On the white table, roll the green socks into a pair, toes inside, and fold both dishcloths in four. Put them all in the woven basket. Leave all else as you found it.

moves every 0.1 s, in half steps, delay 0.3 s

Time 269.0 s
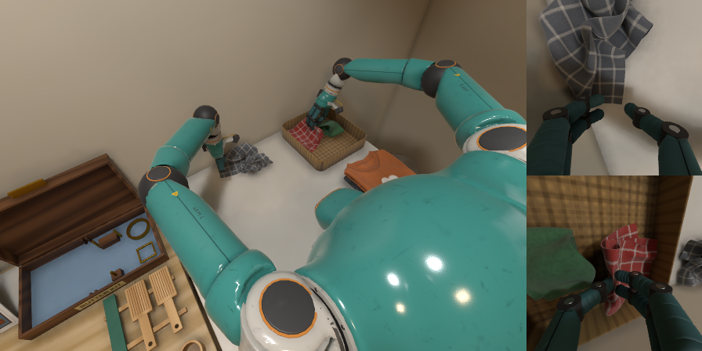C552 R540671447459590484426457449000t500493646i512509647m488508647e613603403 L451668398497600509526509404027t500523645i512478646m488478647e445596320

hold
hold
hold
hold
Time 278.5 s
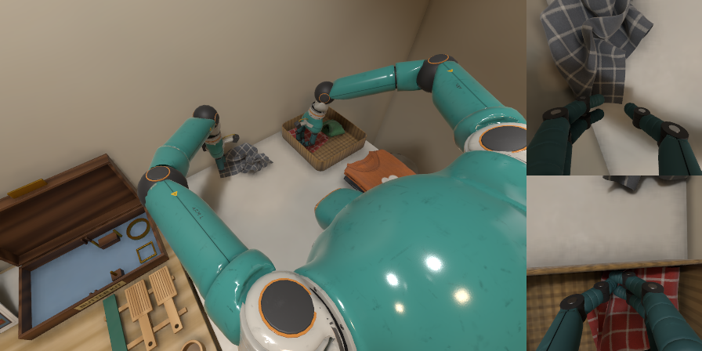C552 R527677427472596499447486584000t500496645i512502646m488506646e609596404 L451668398497600509526509404027t500523645i512478646m488478647e445596320

R504500495t500493500m500505500
R504500495
R504500495i500502500
R504498495
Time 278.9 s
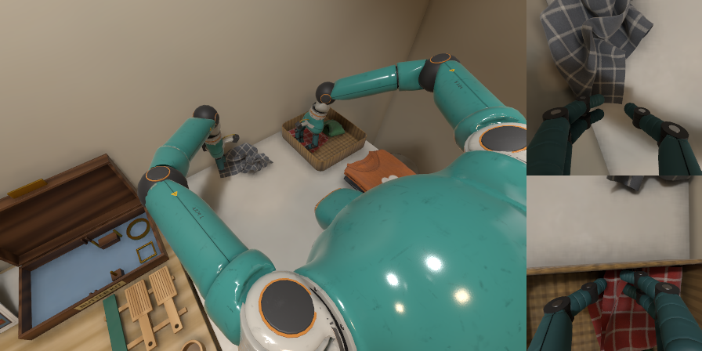C552 R527677426472596499447486584025t500478645i512519647m488522646e610596404 L451668398497600509526509404027t500523645i512478646m488478647e445596320

R504492495503500500500e507486501
R507486498508500503500e513480500
R513482500513500505500
R520482503522502507500
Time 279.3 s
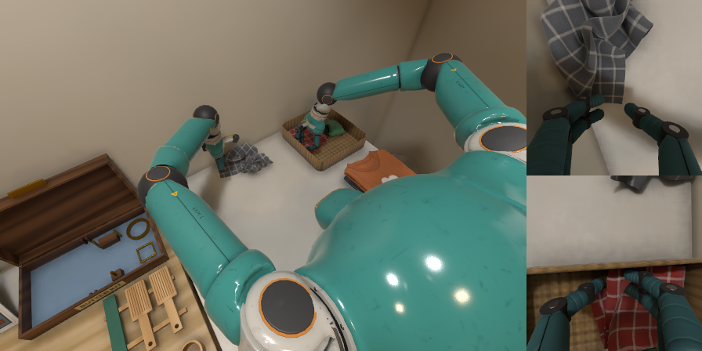C552 R528676425472596499447486584028t500477645i512522647m488522646e612594404 L451669398497600509526509404027t500523645i512478646m488478647e445596320

R526488505528502509500
R529494508533502510500
R524502509522502507500
R517510508
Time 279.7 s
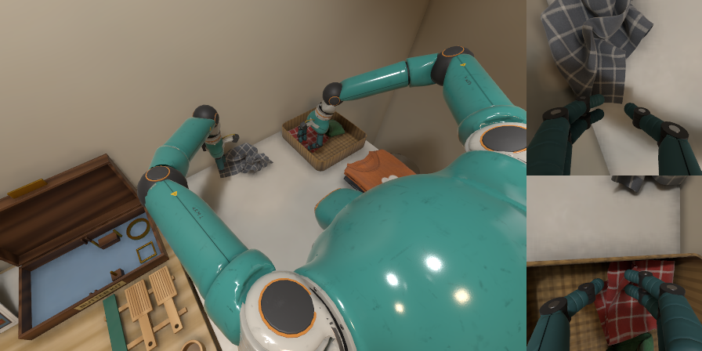C552 R532673426468594512449472581028t500477645i512522647m488522646e619590403 L451668398498600509526509404027t500523645i512478646m488478647e445596320

R508508506502500501500
L500500500
hold
hold
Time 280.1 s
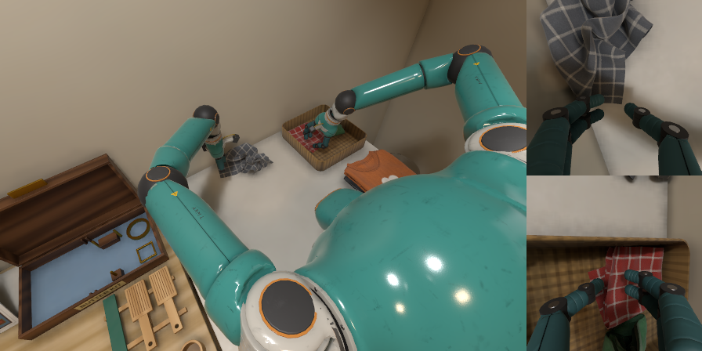C552 R536673428464590524451460578028t500477645i512522647m488522646e624590401 L451669398498600509526509404027t500523645i512478646m488478647e445596320

R500508500497500498500
R499514502494500495500
R499516504492500494500
R499514504492500497500
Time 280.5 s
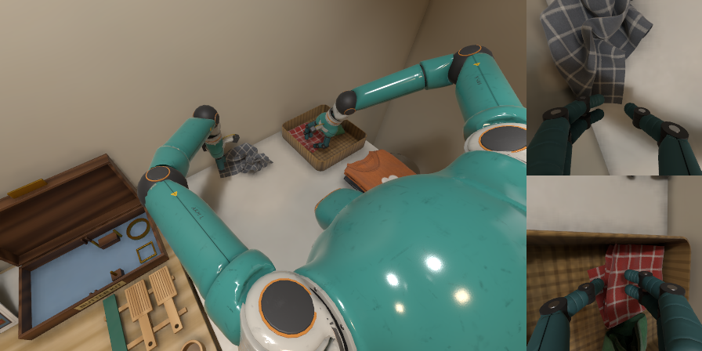C552 R536674428464590524451460578028t500477645i512522647m488522646e624591401 L451668398497600509526509404027t500523645i512478646m488478647e445596320

R499510502
R500504500498500499500
Rt500499501
hold
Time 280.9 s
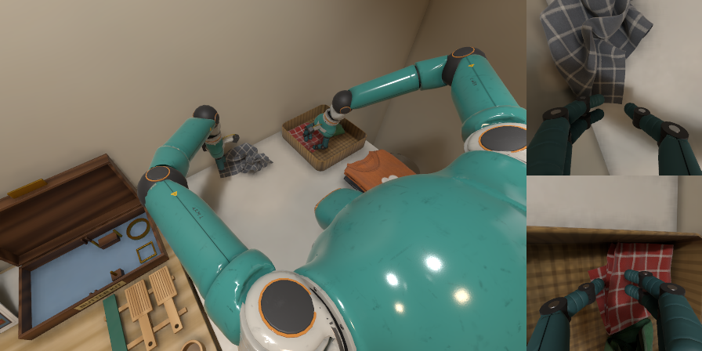C552 R536676428467592519450465579027t500478645i512522647m488522646e622592402 L451668398497600509526509404027t500523645i512478646m488478647e445596320

R500504500
R494504498t500498501
R488504496t500497501
R484504495
R482504494t500496502
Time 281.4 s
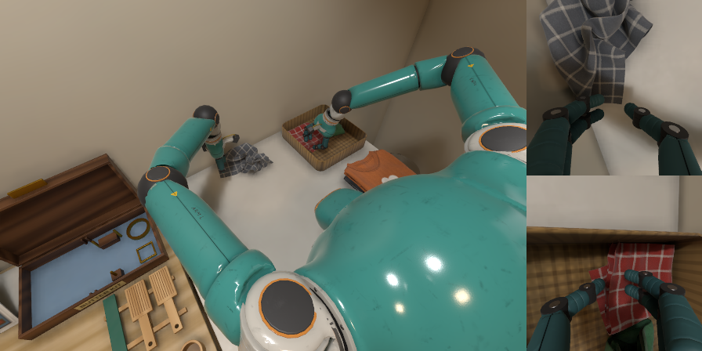C552 R536676428467593519450466580026t500479645i512522647m488522646e621592402 L451668398497600509526509404027t500523645i512478646m488478647e445596320

R482504491
R481504492t500495502
R481504492
R481504492t500494502
